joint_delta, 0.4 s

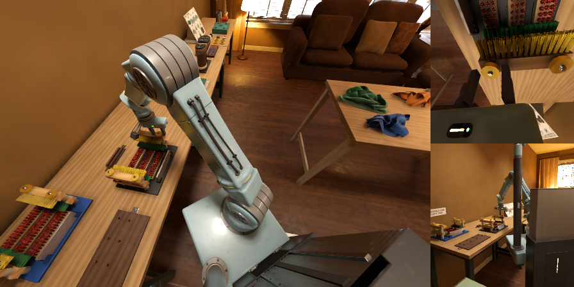R joints -26 32 -4 101 -12 56 38, 532 195 940, 0 0 -100, 54 84 0, 41. Torso joints 486. Camera 4 150 1463, 52 -28 -81, -47 -88 0

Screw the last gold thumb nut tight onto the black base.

R591484641535406480059500
